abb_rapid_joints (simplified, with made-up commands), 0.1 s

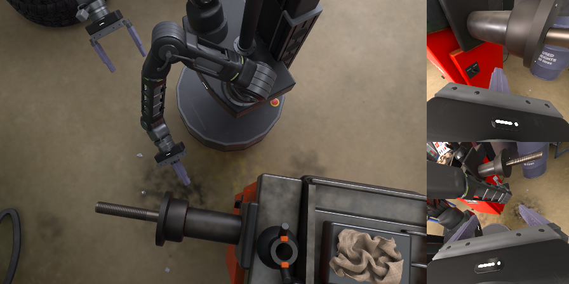R joints -4 1 -6 118 36 70 90, 398 -62 890, -6 80 -59, 95 -14 -29, 110. L joints -50 69 -47 118 131 -53 135, 415 356 653, -3 92 -38, 96 -9 -27, 0. Torso joints 340. Camera 376 475 1831, -10 -17 -98, -88 47 1
T_ROB_R: MoveAbsJ [-4.0,1.1,-6.3,118.2,35.7,70.1,89.8], v10, fine, tool0;
T_ROB_R: g_MoveTo 110.0;
T_ROB_L: MoveAbsJ [-50.3,68.8,-47.5,118.0,131.3,-52.5,135.3], v10, fine, tool0;
T_ROB_L: g_MoveTo 0.0;
Set_torso [340.0];

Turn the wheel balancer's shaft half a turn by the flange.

T_ROB_R: MoveAbsJ [-4.0,1.2,-6.3,118.2,35.7,70.2,89.8], v10, fine, tool0;
T_ROB_L: MoveAbsJ [-46.8,70.8,-48.5,112.2,129.5,-48.5,132.6], v300, fine, tool0;
